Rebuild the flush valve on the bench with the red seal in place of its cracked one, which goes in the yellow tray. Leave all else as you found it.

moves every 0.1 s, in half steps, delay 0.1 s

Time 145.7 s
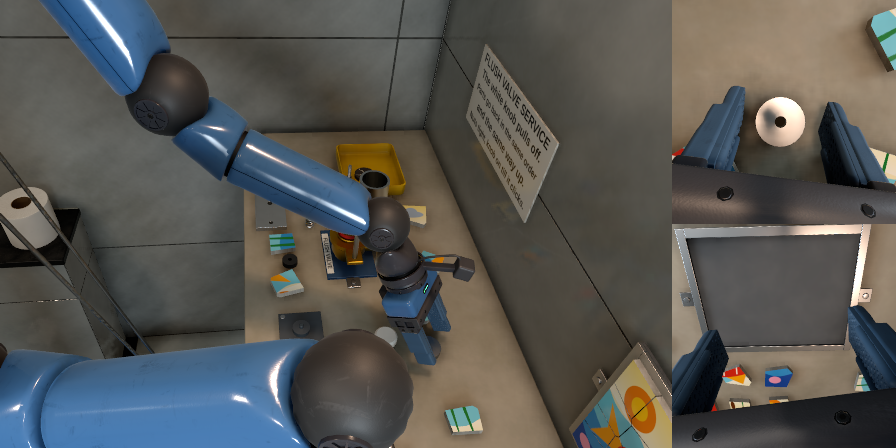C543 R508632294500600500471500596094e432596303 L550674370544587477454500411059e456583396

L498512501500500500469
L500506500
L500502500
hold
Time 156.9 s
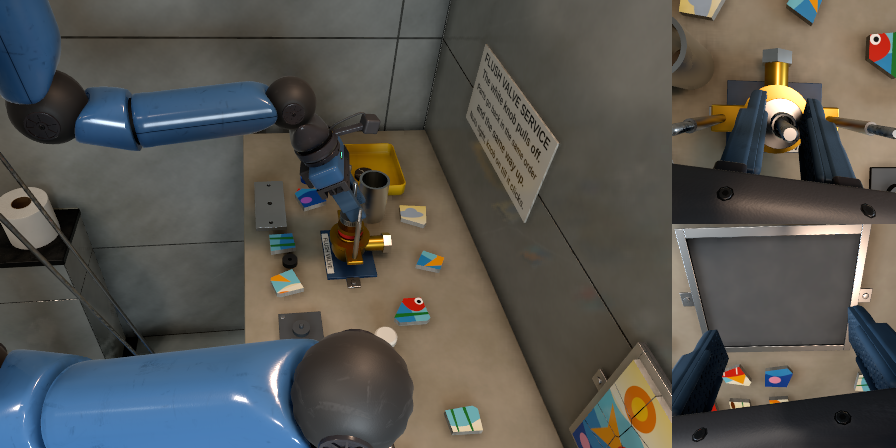C543 R508632294500600500471500596094e432596303 L520650421550587500499500400028e412597406

L467480503
L440468508500504500500
L423462518501510502522
L425470538500518504500
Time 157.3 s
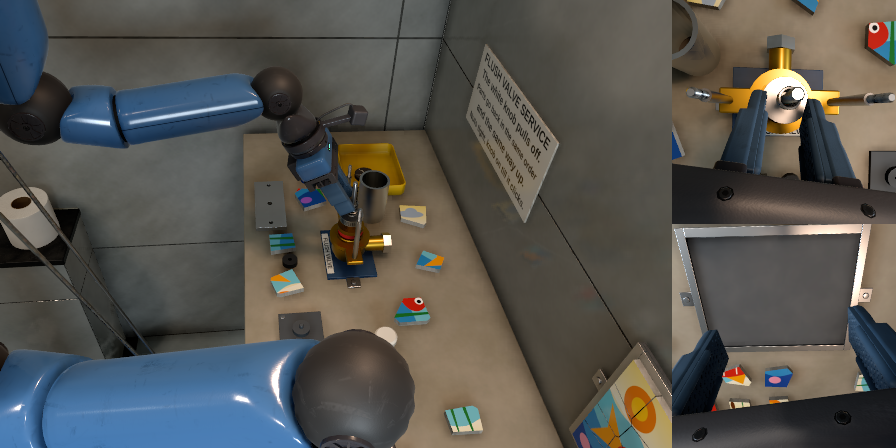C543 R508632294500600500471500596094e432596303 L513646422550587499498501400028e406596404

L443486559501528506500
L468504572502534506500
L489520576502536506500
L497530575500538504500
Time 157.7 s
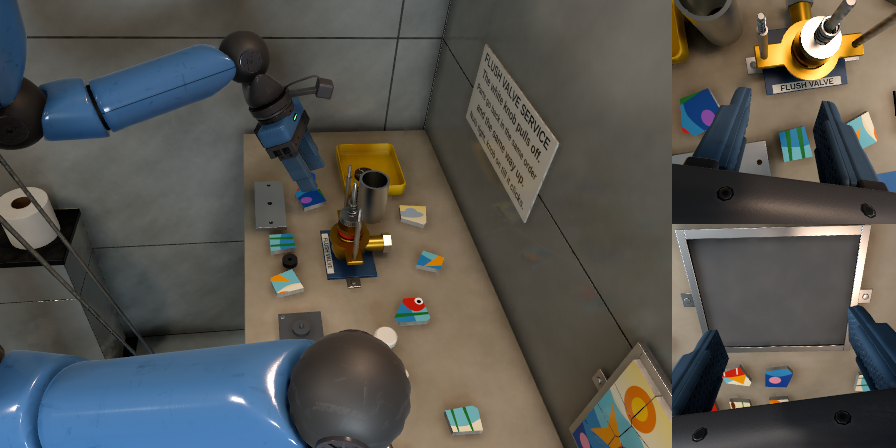C543 R508631294500600500471500596094e432596303 L500643434546588491479501402050e403596401

L498536572499538503500
L497538571501538502500
L497538569500538500500
L496542567500538500500
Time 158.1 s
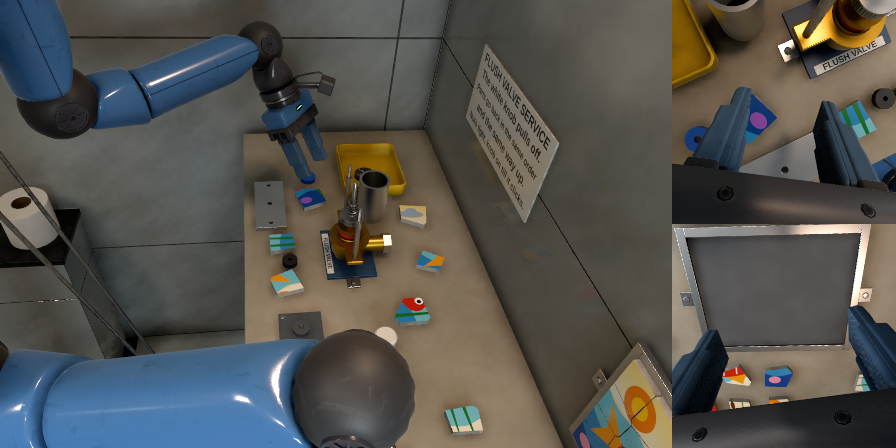C543 R508632294500600500471500596094e432596303 L500651452539589476448500414050e419596414

L496544567499536498500
L497546564497536497500
L496544562497536497500
L497534549498528496500
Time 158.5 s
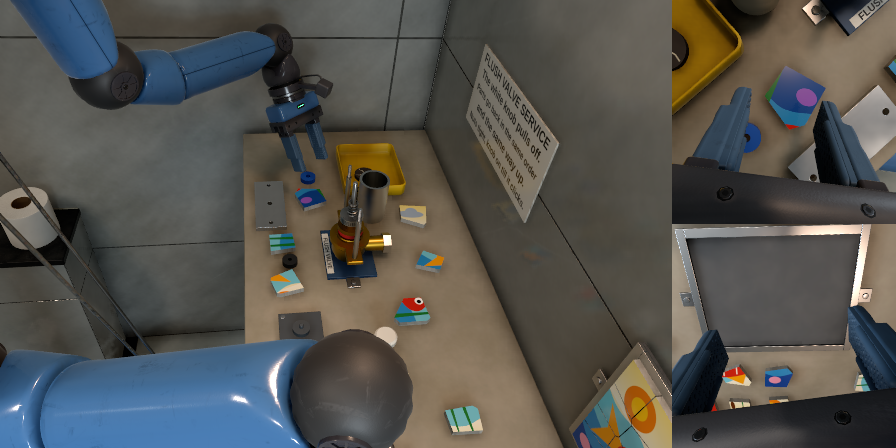C543 R508632294500600500471500596094e432596303 L499660465533588465429499430050e428592426

L497524534499518498500
L498512516500510500500
L500502504
hold
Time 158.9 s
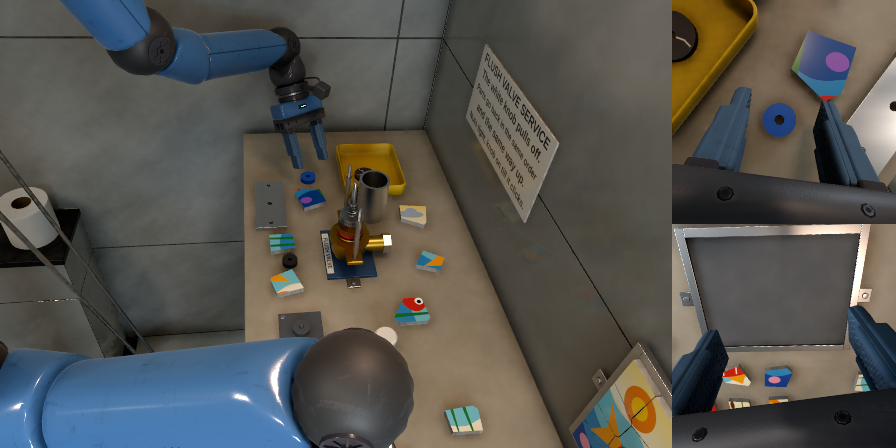C543 R508632294500600500471500596094e432596303 L499666473529587459419500442050e435587438

hold
L499514498
L497528499
L498534501
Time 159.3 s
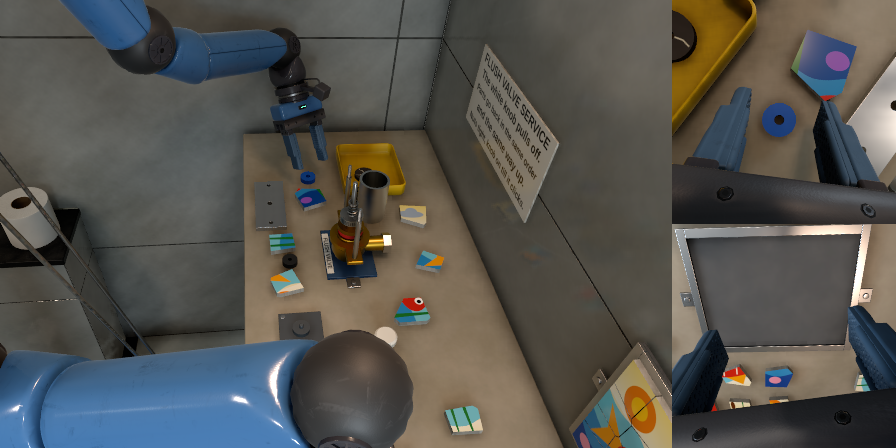C543 R508632294500600500471500596094e432596303 L498668472529587459418500442050e436586439

L500536500
L500528500
L499518498500500500469
L500510500
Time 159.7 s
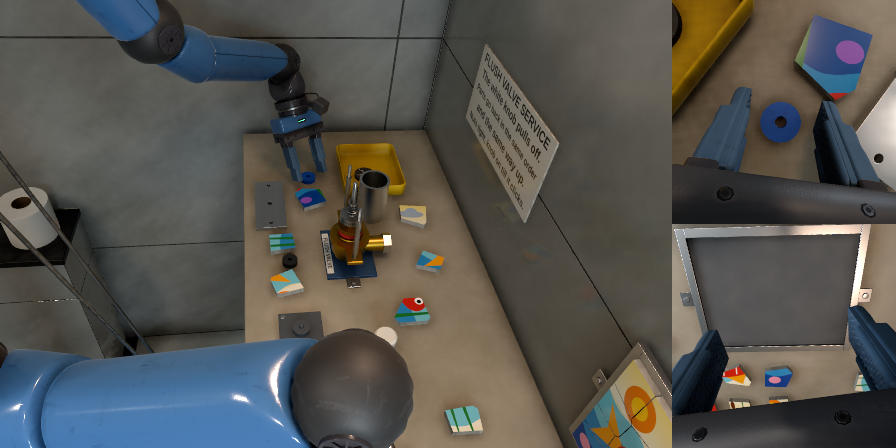C543 R508632294500600500471500596094e432596303 L498675472529587459419500442050e439584442

hold
hold
hold
hold
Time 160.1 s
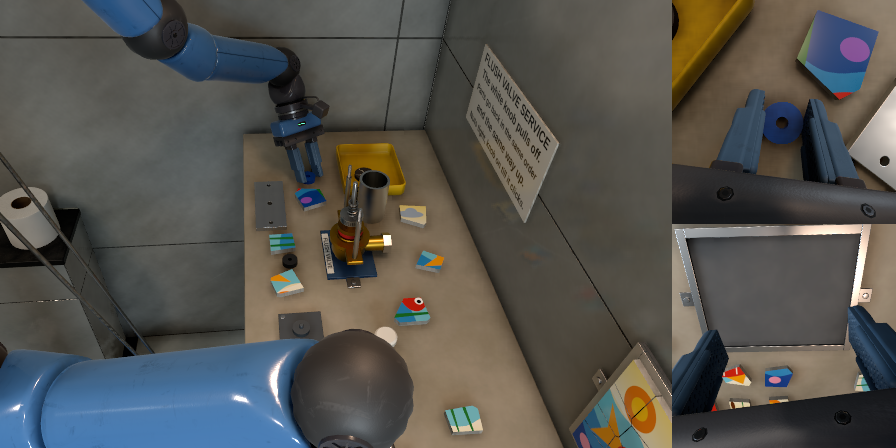C543 R508632294500600500471500596094e432596303 L498676473529587459419500442030e439583443

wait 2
L499484498
L498468496500498500500
L497454482502492499500
L496446465503484501500
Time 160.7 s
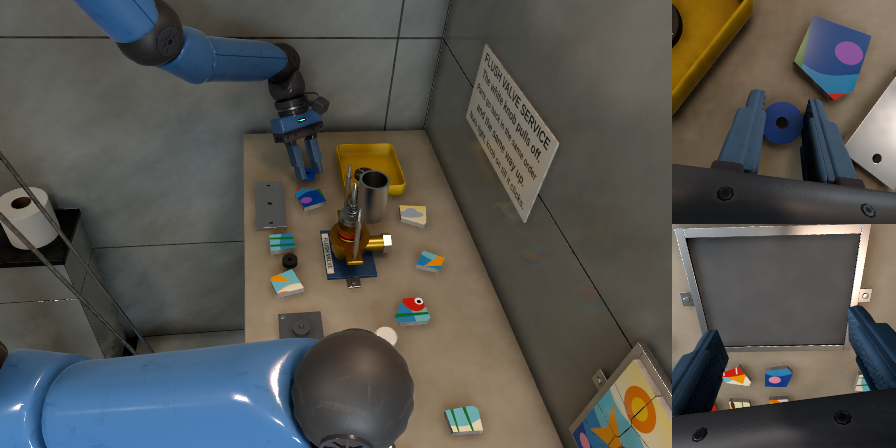C543 R508632294500600500471500596094e432596303 L498673472529587460419500441030e437585440

L494442450502478504500
L491438437502472504500
L490436426502468504500
L498436423501464502500
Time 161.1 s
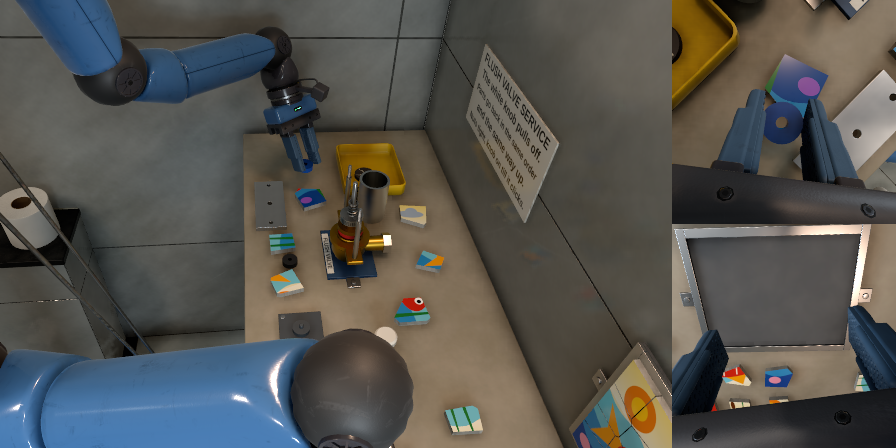C543 R508632294500600500471500596094e432596303 L497660462533588467430500429030e425594423

L507438425501464502500
L519440427500464500500
L531442430500464500500
L542444435501464497500
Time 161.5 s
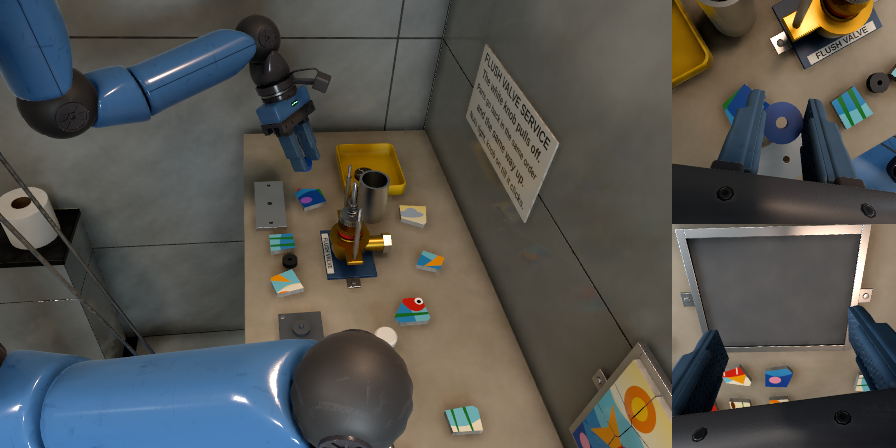C543 R508632294500600500471500596094e432596303 L499644444540589480455500411030e412597406

L550444438500464496500
L557446439498464494500
L563452443498464494500
L562464446498466494500
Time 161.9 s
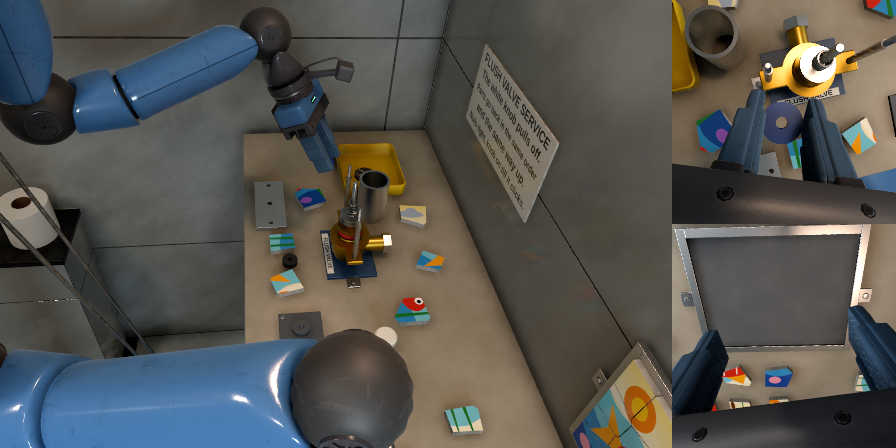C543 R508632294500600500471500596094e432596303 L509634432545589491477501403030e410597405

L550482453498472494500
L531506471498482494500
L514516487
L503510497500498500500
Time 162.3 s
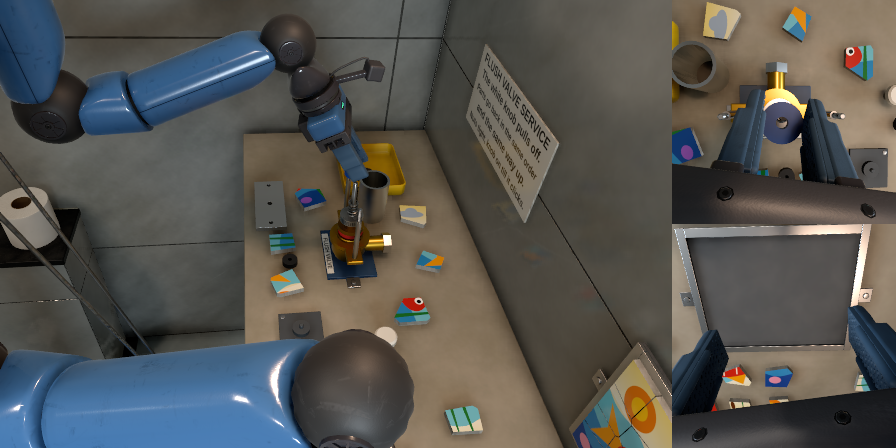C543 R508632294500600500471500596094e432596303 L520630422550587500498500400030e414596406

L498502501500498500500
L498500501
L500500500
L500502500
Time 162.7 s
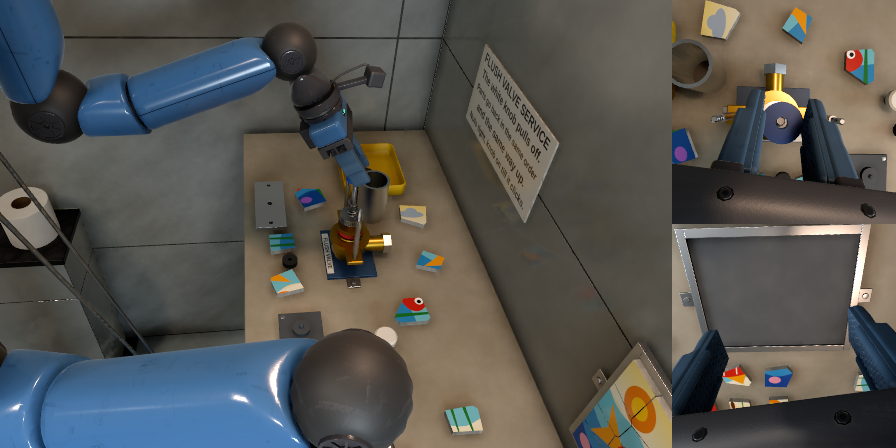C543 R508632294500600500471500596094e432596303 L520631421550587500499500400030e414596406

L500508500
L500514500
L500520500
L499528498
